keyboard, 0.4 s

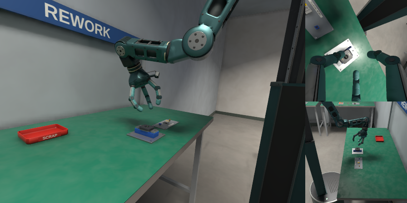R -6 106 584, 42 87 -27, -10 -25 -96, 65, tips 0 -41 153, 35 20 152, -35 20 152. Base. Camera 1036, 1 15 99, 100 -7 0

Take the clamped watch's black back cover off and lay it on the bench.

> a1 f33
